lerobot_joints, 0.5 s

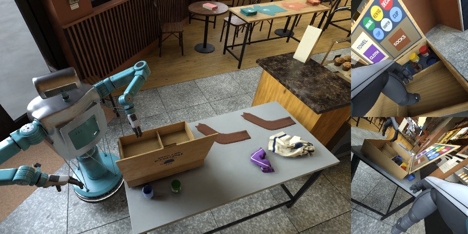R joints 97 95 -78 133 98 -49 -7, 425 -293 159, 10 9 -99, 72 68 14, 96, tips 15 -12 123, 21 106 124, 4 106 125. L joints 133 58 -113 139 68 -62 66, 449 174 159, 0 0 -100, -93 36 0, 40, tips 15 -19 124, 21 -74 125, 4 -74 125. Torso joints 196. Base. Camera 1169 -385 1162, -42 57 -70, 82 58 -2
{"right_j1.pos": 96.8, "right_j2.pos": 95.0, "right_j3.pos": -78.4, "right_j4.pos": 132.9, "right_j5.pos": 98.5, "right_j6.pos": -48.5, "right_j7.pos": -6.7, "right_grip.pos": 100, "right_thumb_x.pos": 15.0, "right_thumb_y.pos": -12.0, "right_thumb_z.pos": 123.1, "right_index_x.pos": 21.2, "right_index_y.pos": 105.6, "right_index_z.pos": 124.2, "right_middle_x.pos": 4.1, "right_middle_y.pos": 106.3, "right_middle_z.pos": 125.3, "left_j1.pos": 133.4, "left_j2.pos": 58.4, "left_j3.pos": -113.4, "left_j4.pos": 138.7, "left_j5.pos": 68.3, "left_j6.pos": -62.0, "left_j7.pos": 66.4, "left_grip.pos": 42, "left_thumb_x.pos": 15.1, "left_thumb_y.pos": -18.8, "left_thumb_z.pos": 124.2, "left_index_x.pos": 21.5, "left_index_y.pos": -73.7, "left_index_z.pos": 125.2, "left_middle_x.pos": 3.6, "left_middle_y.pos": -74.2, "left_middle_z.pos": 125.3, "t1.pos": 195.9, "forward.pos": 0.0, "left.pos": 0.0, "turn_left.pos": 0.0}

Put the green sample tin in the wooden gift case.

{"right_j1.pos": 96.8, "right_j2.pos": 95.0, "right_j3.pos": -78.3, "right_j4.pos": 132.9, "right_j5.pos": 98.4, "right_j6.pos": -48.6, "right_j7.pos": -6.5, "right_grip.pos": 100, "right_thumb_x.pos": 15.0, "right_thumb_y.pos": -12.0, "right_thumb_z.pos": 123.1, "right_index_x.pos": 21.2, "right_index_y.pos": 105.6, "right_index_z.pos": 124.3, "right_middle_x.pos": 4.0, "right_middle_y.pos": 106.3, "right_middle_z.pos": 125.3, "left_j1.pos": 133.4, "left_j2.pos": 58.5, "left_j3.pos": -113.4, "left_j4.pos": 138.6, "left_j5.pos": 68.3, "left_j6.pos": -62.0, "left_j7.pos": 66.3, "left_grip.pos": 42, "left_thumb_x.pos": 15.1, "left_thumb_y.pos": -18.0, "left_thumb_z.pos": 124.3, "left_index_x.pos": 21.5, "left_index_y.pos": -73.0, "left_index_z.pos": 125.2, "left_middle_x.pos": 3.7, "left_middle_y.pos": -73.6, "left_middle_z.pos": 125.4, "t1.pos": 195.8, "forward.pos": 74.9, "left.pos": -79.6, "turn_left.pos": 10.2}
